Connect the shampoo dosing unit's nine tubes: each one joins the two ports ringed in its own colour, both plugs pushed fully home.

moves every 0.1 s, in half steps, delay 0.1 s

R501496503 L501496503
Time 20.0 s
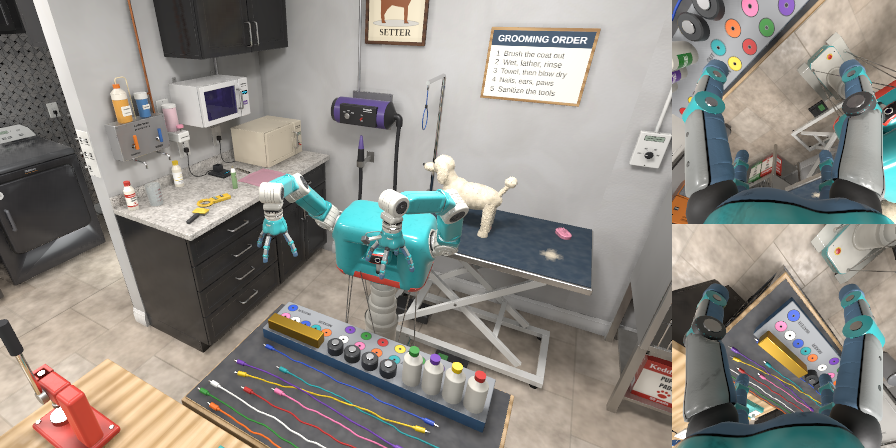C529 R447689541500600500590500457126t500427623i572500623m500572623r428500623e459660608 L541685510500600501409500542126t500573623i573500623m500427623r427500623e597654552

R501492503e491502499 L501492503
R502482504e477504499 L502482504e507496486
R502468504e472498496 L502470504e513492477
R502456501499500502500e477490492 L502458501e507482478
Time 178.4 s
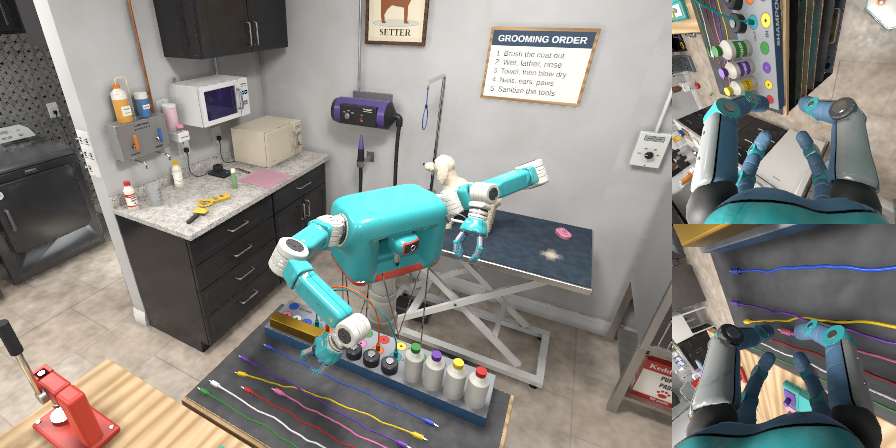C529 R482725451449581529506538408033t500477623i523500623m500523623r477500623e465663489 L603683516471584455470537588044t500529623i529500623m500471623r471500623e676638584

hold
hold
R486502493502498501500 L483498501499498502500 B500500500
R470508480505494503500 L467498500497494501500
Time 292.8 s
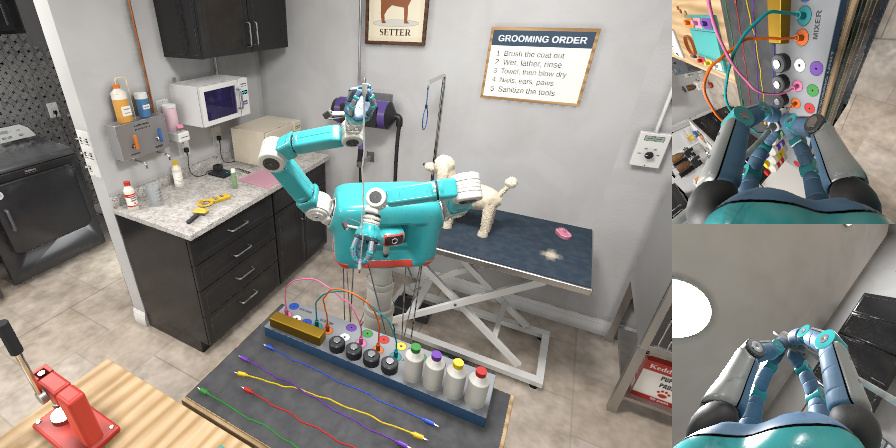C529 R513552523506426433575548454004t500498622i515500622m500514623r492500623e445614581 L515689523471580448466542584006t500503622i513500621m500485622r494500623e602634544

Li469499477m499534474 B485488419
L498498499i469499477m499534474 B487486433
Li469499477m499534474 B490485451
R504498498 L503498499i469499477m499534474 B493484467
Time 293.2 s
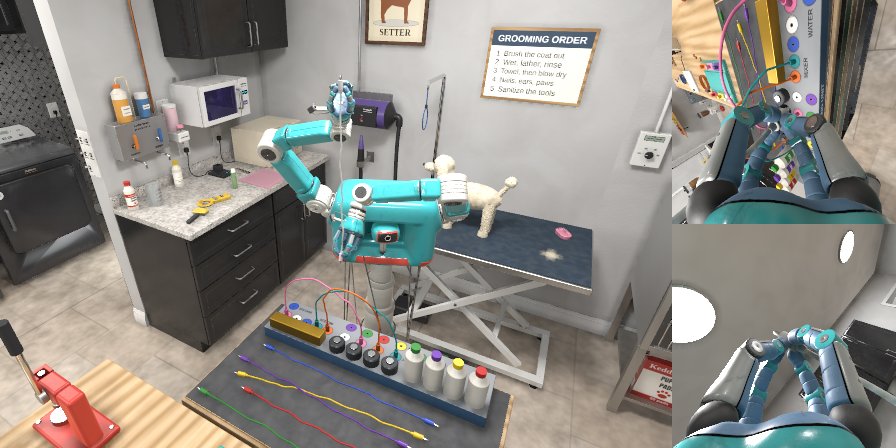C529 R500552534496426433567548443004t500498622i515500622m500514623r492500623e442614602 L502689534463580453480542588006t500503622i513500621m500485622r494500623e591634540

L503498499i469499477m499534474
R502498497 L502498497i469499477m499534474
Li469499477m499534474
Li469499477m499534474
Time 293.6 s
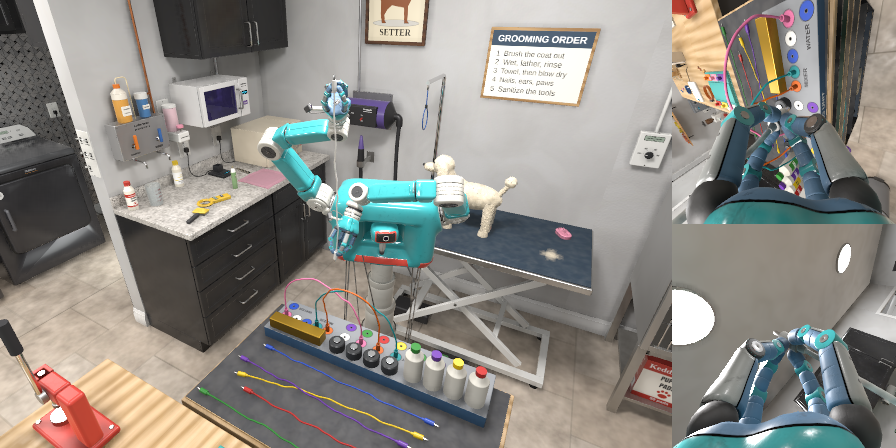C529 R499552535494426433565548441004t500498622i515500622m500514623r492500623e442614605 L500689534462581455482542589006t500503622i513500621m500485622r494500623e589634539

Li469498477m498534474
L500498500i469498477m498534474
Li469498477m498534474
Li469498477m498534474
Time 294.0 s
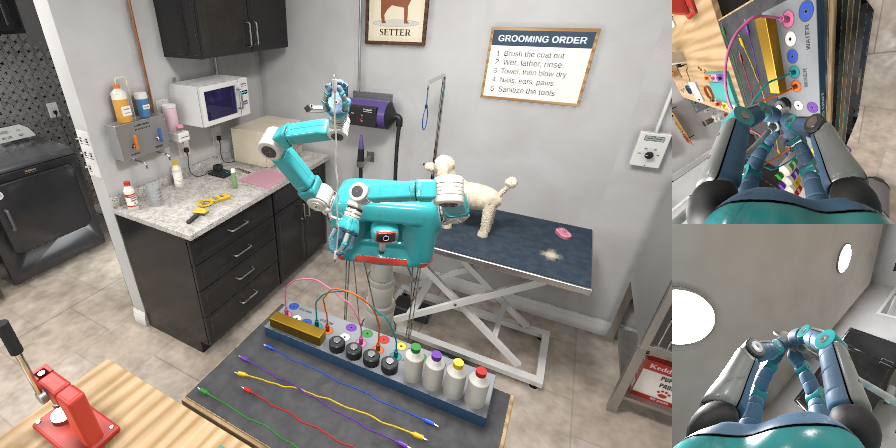C529 R499552535494426433565548441004t500498622i515500622m500514623r492500623e442614605 L500689534462580454482542589006t500503622i513500621m500485622r494500623e590634539

Li469498477m498534474
Li469498477m498534474 B500500500
Li469498477m498534474
Li469498477m498534474
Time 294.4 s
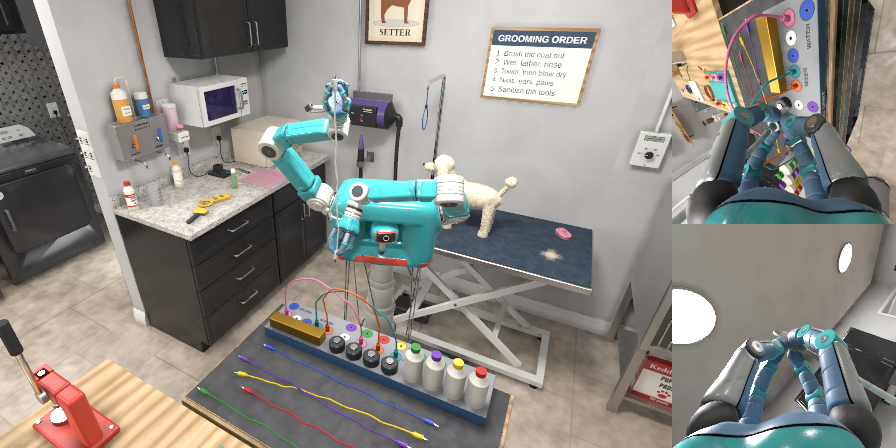C529 R499552534494426433566548442004t500498622i515500622m500514623r492500623e442614604 L501689533462580454482542589006t500503622i513500621m500485622r494500623e590634538

Li469498477m498534474
R498500513501500498500 L500498507i469498477m498534474
R491514503509500494500 L501504498i469498477m498534474
R481532497519498489500e484512499 L502508489501500498500i469498477m498534474
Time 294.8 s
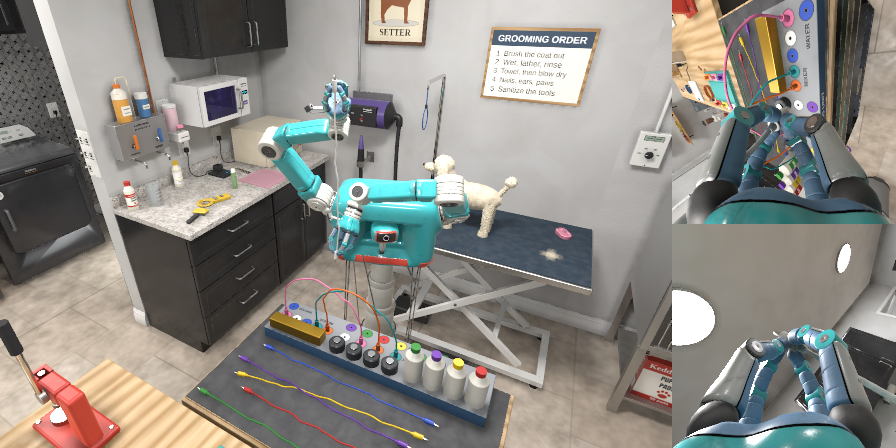C529 R498553536492428431567548443003t500498622i515500622m500514623r492500623e442615605 L501690534462580454482542589006t500503622i513500621m500485622r494500623e590634539

R477546499525498483500e478514500 L504508491i469498477m498534474
R472556503531498478500 L504508493501500498500i469498477m498534474
R470562506536500474500 L506508494i469498477m498534474
R469566504536500471500i486499493r515500491 L508512488503500499500i469497477m498534474
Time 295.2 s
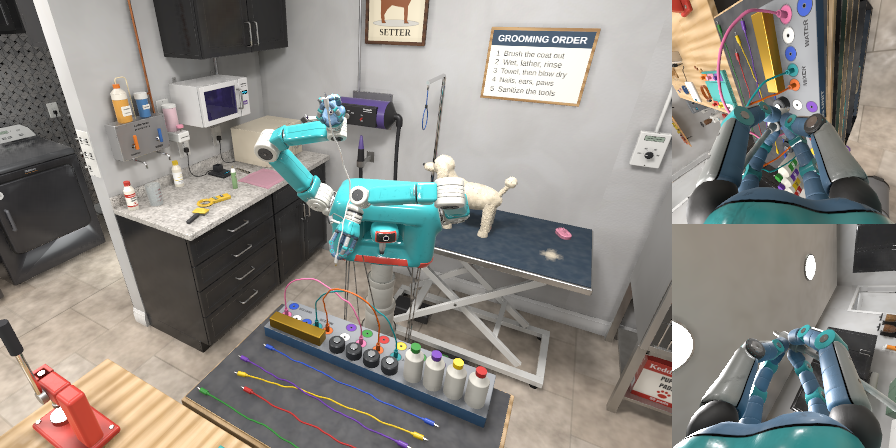C529 R491566536483448416575548455003t500498622i515500622m500514623r492500623e437617607 L501692532463581455483541589006t500503622i513500621m500485622r494500623e590636537

R468568498535502468500t500509494i485499491m501485491r517500489 L509516482i469497477m498534474
R469568496535504468500t500508495i486499493m501486493r515500491 L509518479502498497500i469497477m497534473
R471566500534506467500t500509494i485499491m501485491r517500489 L508518484502498497500i469497477m497534473
R472564503533508464500t500508495i487499493m501486493r515500491e499500504 L508520484504500498500i469497477m497534473
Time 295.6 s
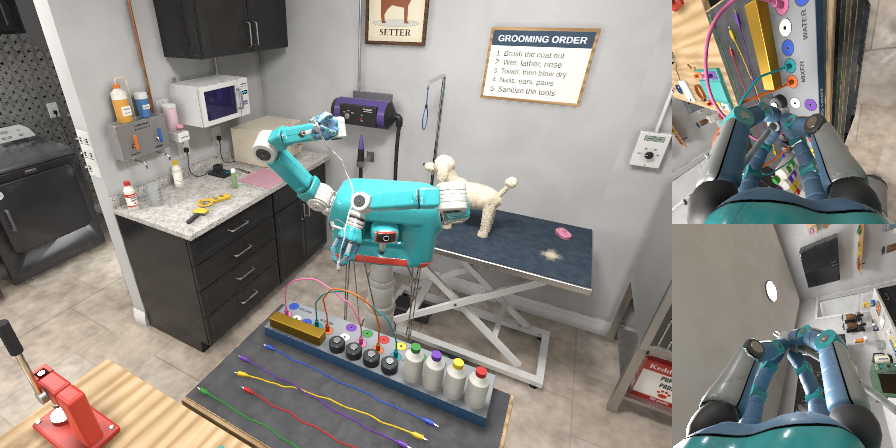C529 R484583535472477407585539465003t500498622i515500622m500514623r492500623e435618608 L503697528464583457483540590006t500503622i513500621m500485622r494500623e591639535

R474564500533510464500t500509495i485499492m501485492r517500490e501498503 L509520482i469497477m497534473
R475564498530512465500t500508495i487499493m501487493r515500491e501500498 L510520481501500498500i469497477m497534473
R475564498528514465500t500507496i488499494m501487494r514500492 L509522479502500497500i469497477m497534473
R475564498528516465500 L510524478504500498500i469497477m497534473
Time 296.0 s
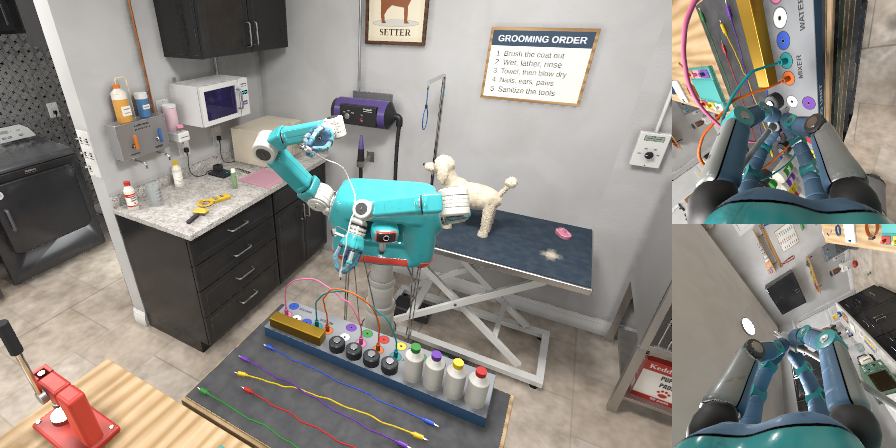C529 R478599534462508408591523464003t500498622i515500622m500515623r492500623e435619608 L505702524466584458484538591006t500503622i513500621m500485622r494500623e593642532

R477562499527518463500 L510524478504498498500i469497477m497534473
R479562498526520464500e503498495 L510522478502498497500i469497477m497534473
R481562500524522463500e502498497 L509524479502500497500i469497477m497534473
R481562500521524464500e500504488 L509524479504500498500i469497477m497534473
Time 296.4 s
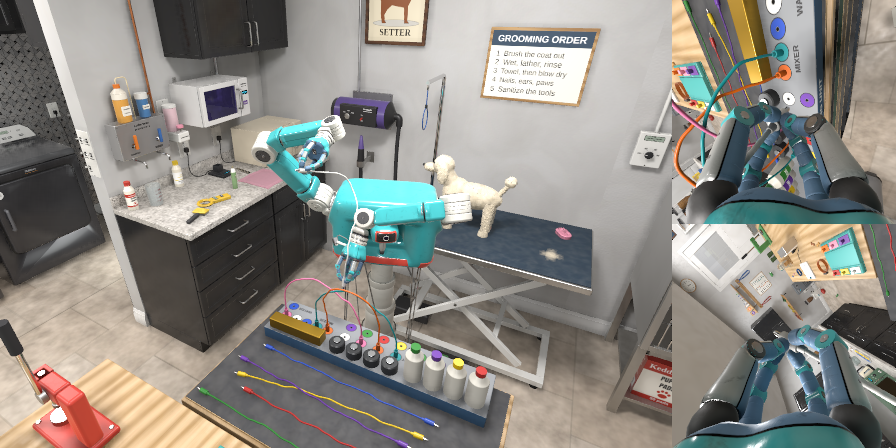C529 R473614534455537419588505454003t500498622i515500622m500515623r492500623e436619606 L507708519468586460484536592006t500503622i513500621m500485622r494500623e595646529

R482562498520524465500e499508483 L512524479i470497477m497534473
R483562496518526466500e498508482 L510522478502500497500i470497477m497534473
R485562497518530466500e498508482 L509522479502500497500i470496477m497534473
R487562498515532467500e498508482 L509524479504500498500i470496478m497534473
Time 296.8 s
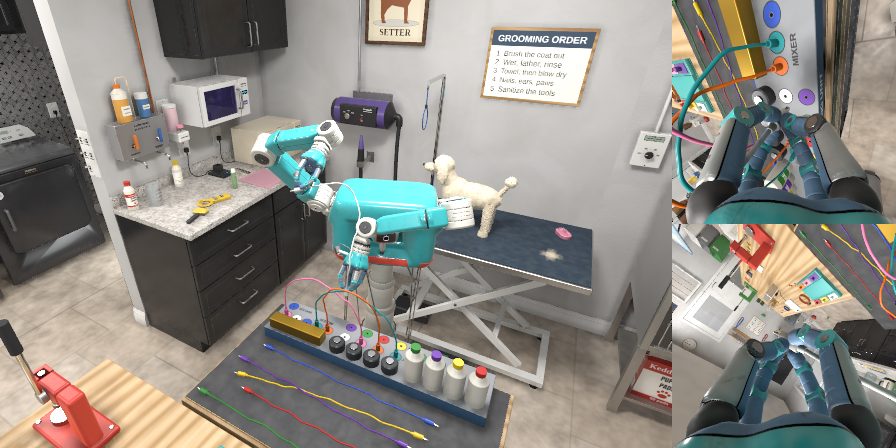C529 R469629533453560435576491436003t500498622i515500622m500515623r492500623e435620602 L509714514470587462484534593006t500503622i513500621m500485622r494500623e596650527

R488562500514532468500e499506487 L509522479i470496478m497534473
R489562498511532469500e496508488 L507522478501498498500i470496478m496534473
R491562499509536468500e494512484 L506522480502498497500i470496478m496534473
R491564499508538469500e492514483 L505520482504500498500i470496478m496534473
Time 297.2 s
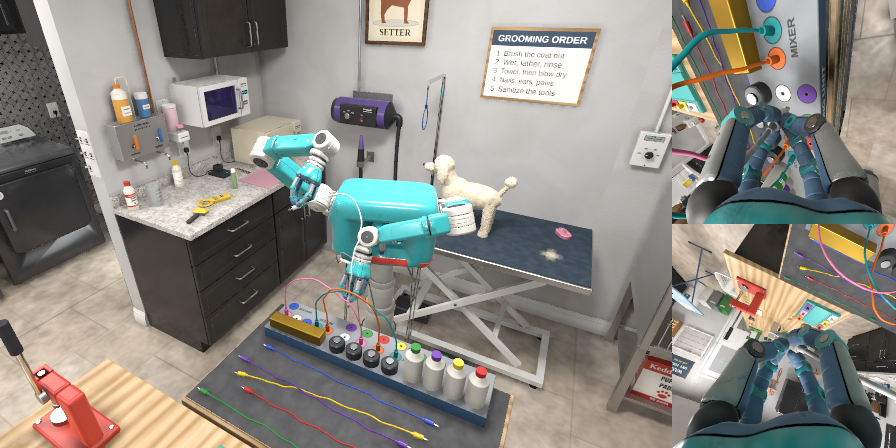C529 R467644533456576453553481418003t500498622i515500622m500515623r492500623e434622599 L511719509471589464484533593006t500503622i513500621m500485622r494500623e597654525

R494564498504538472500e491516485 L504520479i470496478m496534473
R497564498500538474500e489516488 L502518479501500498500i470496478m496534473
R496566499499538473500 L498516484i470496478m496534473
R496568499496540473500 L495514485501500498500i470496478m496535473
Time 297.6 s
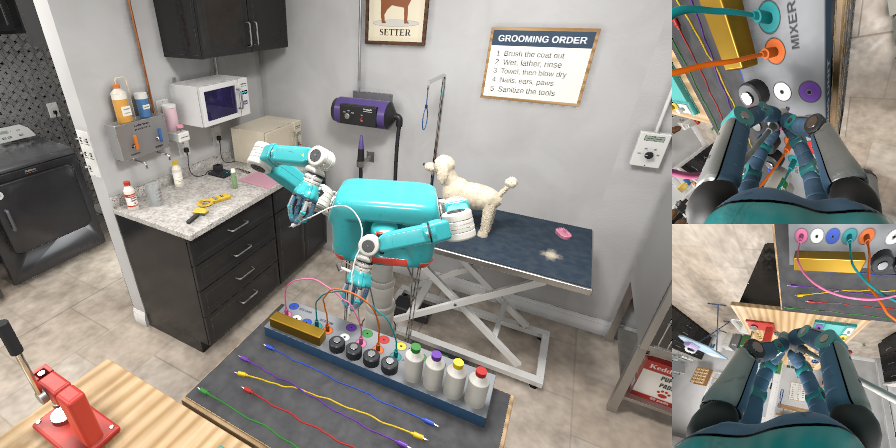C529 R466659533461586467522474406003t500498622i515500622m500515623r492500623e432626596 L511724504472590465485531594006t500503622i513500621m500485622r494500623e596657524

R498568499492540476500m500487493 L494514484i470496478m496535473
R499570497488540475500 L495514485i470496478m496535473
R500572500485538476500 L494512487501500498500i470496478m496534473
R500574500482536476500e481520504 L493510488i470496478m496534473
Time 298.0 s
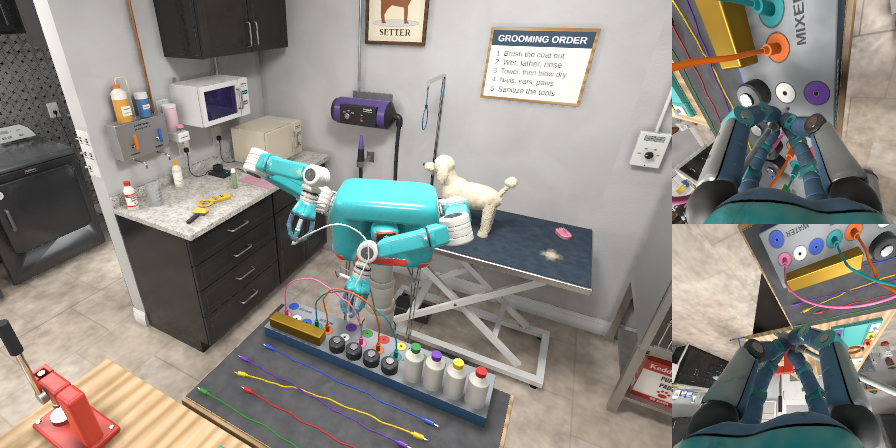C529 R466676532468590470488465407003t500498622i515500622m500515623r492500623e428631595 L510728500473590466485531594006t500503622i513500621m500485622r494500623e594661524

R501576498478536476500 L492508490i470496478m496535473
R504576498475534476500 L494506491i470496478m496535473
R503580495473532475500 L494508491i470496478m496535473
R503584492472530474500 L492506490i470496478m496535473
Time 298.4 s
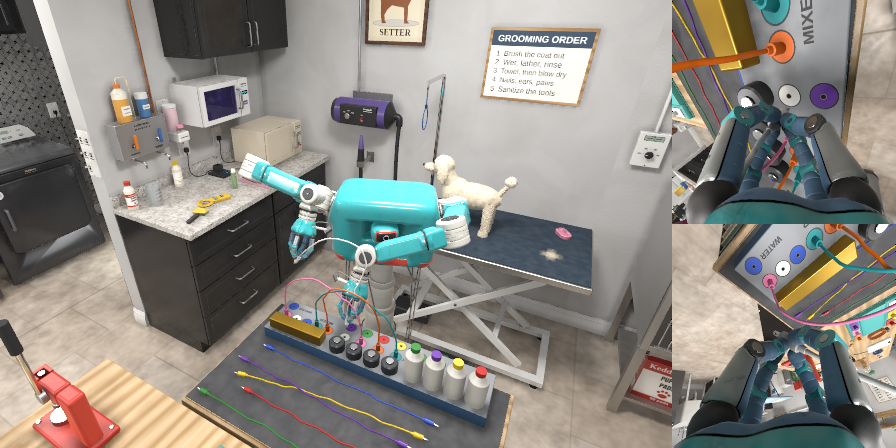C529 R466694530475589461458454422003t500498622i515500622m500515623r492500623e423637595 L508730498473590466485531594005t500503622i513500621m500485622r494500623e592663524

R501588491470528473500 L493504493i470495478m496535473
R502588489470524473500 L496502495i470495478m496535473
R501586484472522474500e484542485 L498502496i470495478m496535473
R499580480473518475500 L498502496i470495478m496535473
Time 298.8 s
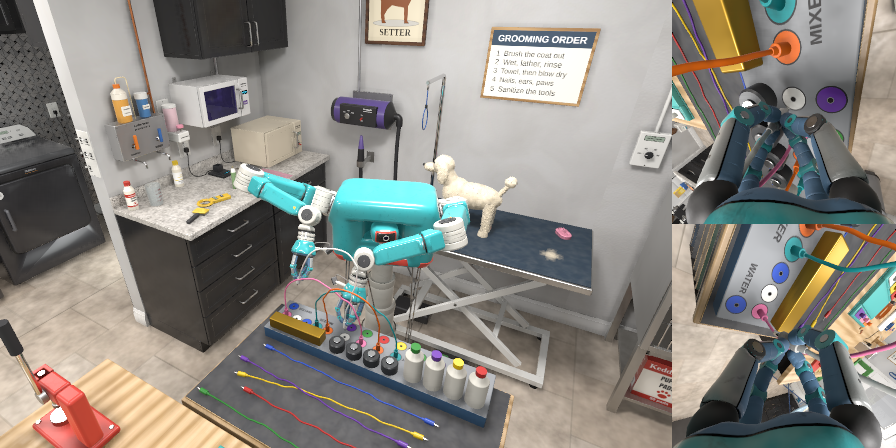C529 R466714527483582446435449443003t500498622i515500622m500515623r492500623e418646593 L507731496473590466485531594005t500503622i513500621m500485622r494500623e591665524

R497572476475514479500t500508495i487500493m500486493r516500491 L495502497i470495478m496535472
R492562476480510482500t500509494i485500492m500484491r517500489 Li470495478m496535472
R489548476485508486500t500507496i488500494m500487494r515500492 L499498502i470495478m496535472
R490532479489504491500 Li470495478m496535472
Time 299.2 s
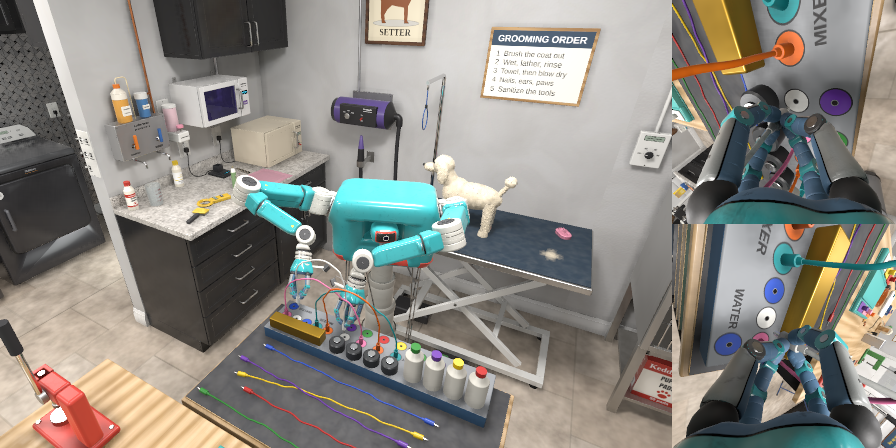C529 R465728521489576436424452456003t500498622i515500622m500514623r492500623e415657590 L506732496473590466485531594005t500503622i513500621m500485622r494500623e590665524

R492520483493502496500 Li470495479m496535473
R493510488497502498500m500487493r515500491 Li470495479m496535473
Li470495478m496535472
Li470495478m496535472
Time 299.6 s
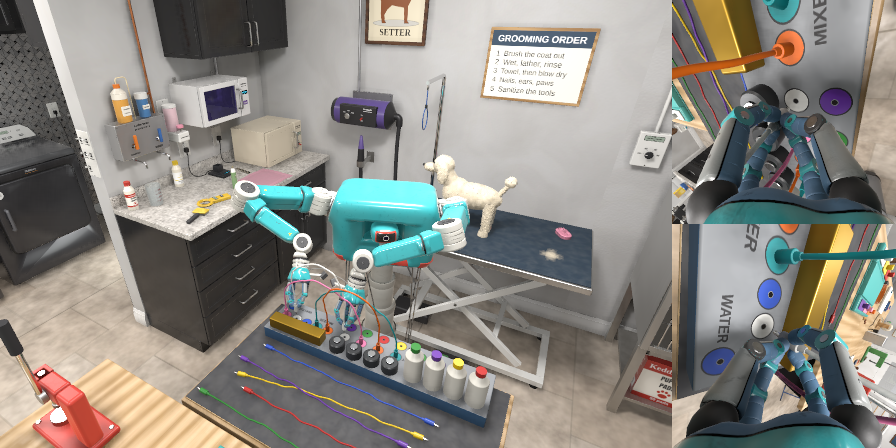C529 R463732518490574433422452459003t500498622i515500622m500515623r492500623e414660589 L506732495473590466485531594005t500503622i513500622m500485622r494500623e590665524

Rm500486493 Li470495478m496535472
Li470495478m496535472
Li470495478m496535472
Li470495478m495535472
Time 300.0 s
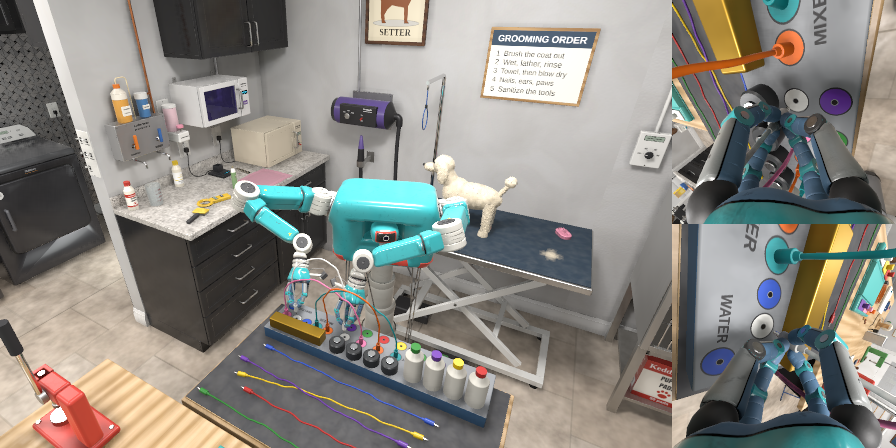C529 R463732518490574433422452459003t500498622i515500622m500514623r492500623e414660589 L506732495473590466485531594005t500503622i513500622m500485622r494500623e590665524

R500498500 Li470495478m495535472
Li470495478m495535472
Li470495478m495535472
R502496501 Li470495478m495535472
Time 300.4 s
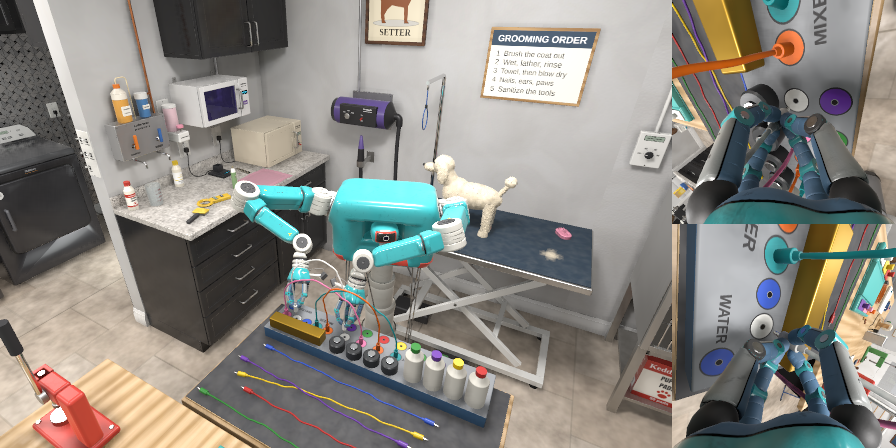C529 R463732518490574433422452459003t500498622i515500622m500514623r492500623e414660589 L506732495473590466485531594005t500503622i513500622m500485622r494500623e590665524

Li470495479m495535472
Li470495479m495535472
Li471495479m495535472
Li470495479m495535472
Li470495479m495535472
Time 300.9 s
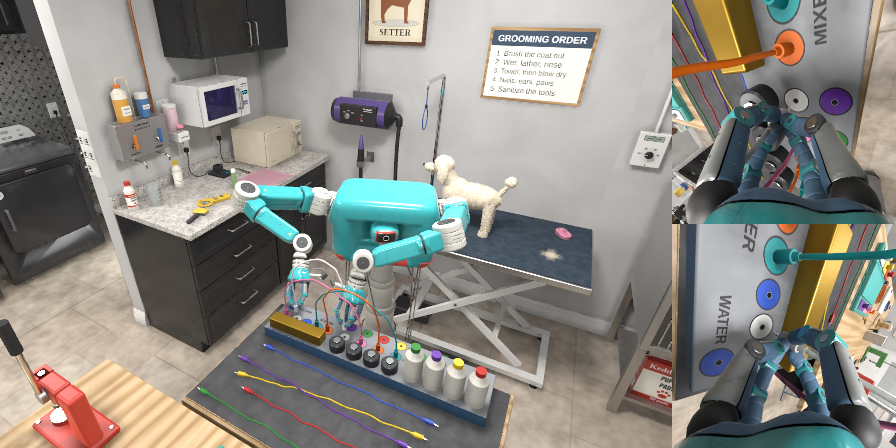C529 R463732518490574433422452459003t500498622i515500622m500514623r492500623e414660589 L506732496473590466485531594005t500503622i513500622m500485622r494500623e590665524

Li471495479m495535472
R501500503 L500498500502500501500i471495479m495535472
R499510504499500502500 L501508503i471495479m495535472
R501522506e503510488 L501518506502500501500i471495479m495535472
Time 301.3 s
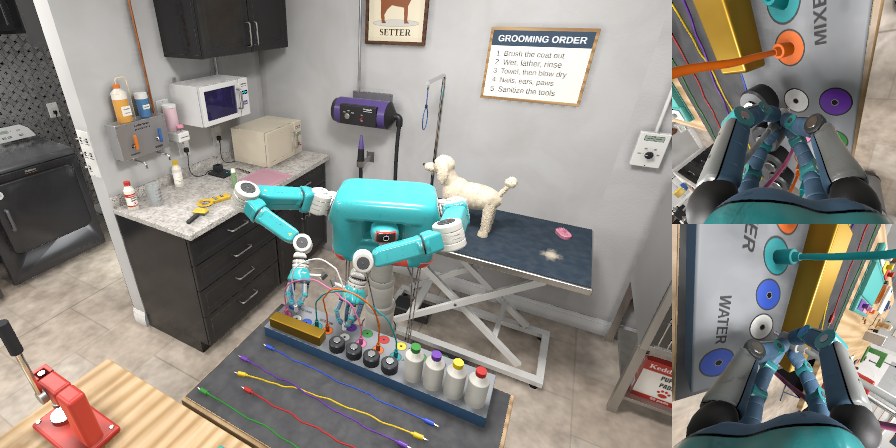C529 R463732518490574433422452459003t500498622i515500622m500514623r492500623e414661588 L506732495473590467485530594005t500503622i513500622m500485622r494500623e590666524

R501522506499500502500 L499520504i471495479m495535472
R501518503 L501514503i471495479m495535472
R499512502 L502508501i471495479m495535472
R497506501 L503504499i471494479m495535472
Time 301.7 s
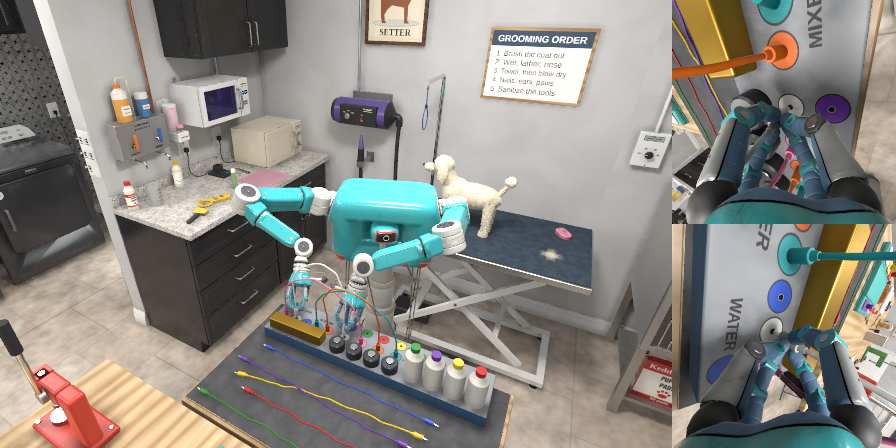C529 R463737518489573433423451459003t500498622i515500622m500514623r492500623e415663586 L506737496473591468485529594005t500503622i513500622m500485622r494500623e590668523

R497502501 L501504498i471494479m495535472
R500502500 L501504498i471494479m495535472
R499504502 L500504500i471494479m495535472
R501506503t500508495i487500493m500485492r516500490 L500502500i471494479m495535472r534500468
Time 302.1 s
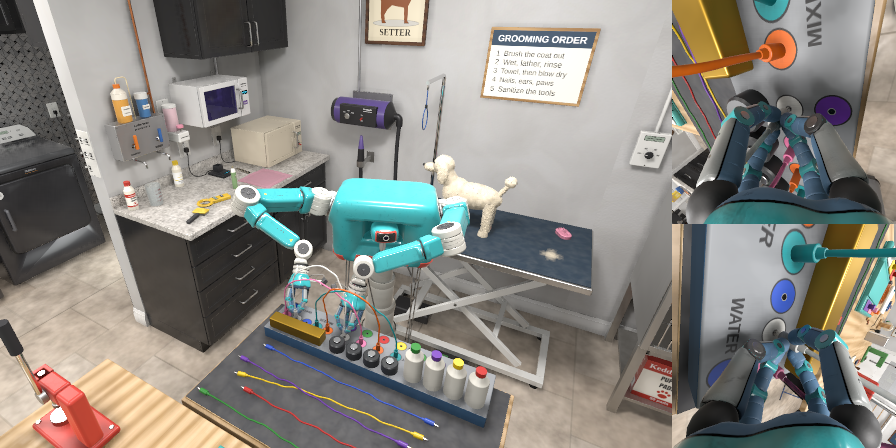C529 R463738518489573433423451459003t500498622i515500622m500515623r492500623e414664586 L507738495473591468485529594005t500503622i513500622m500485622r494500623e590669523

Rt500509494i485500492m500483491r518500489 L501502503i471494479m495535472
Rt500510493i483500490m500482489r520500487 Li471494479m495535472
Rt500511493i482500490m500481489 L500502500i471494479m495535472
Li471494479m495535472
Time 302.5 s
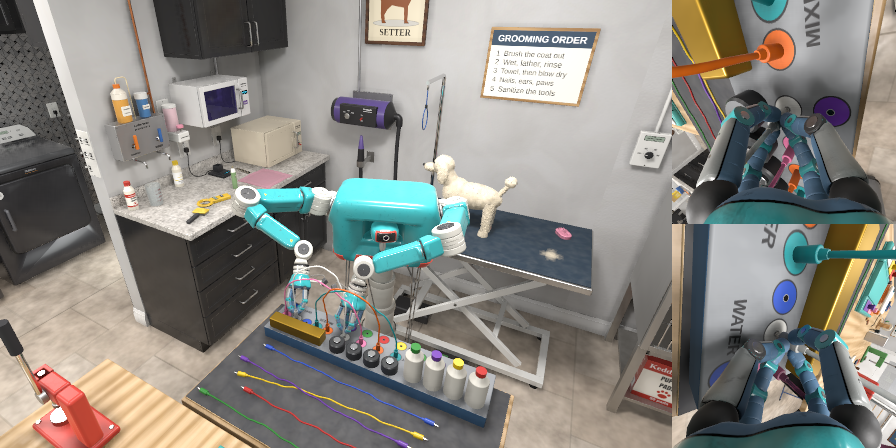C529 R463739518489573432423451459002t500499621i515500622m500514623r492500623e414664586 L507738496472590467485529594005t500503622i513500622m500485622r494500623e590669523

Li471494479m495535472
Li471494479m495535472
R498508499 Li471494479m495535472
R498514499 Li471494479m495535472
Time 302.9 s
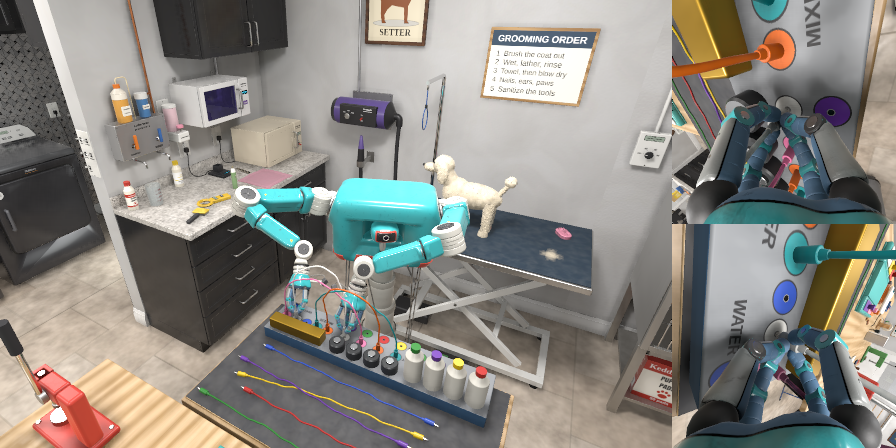C529 R463739518489573432423451459002t500499621i515500622m500514623r492500623e414665586 L507738496472590467485529594005t500503622i513500622m500485622r494500623e590669523

R497516501 Li471494479m495535472
R497512501 Li471494479m495535472
Li471494479m495535472
R497510501 Li471494479m495535472
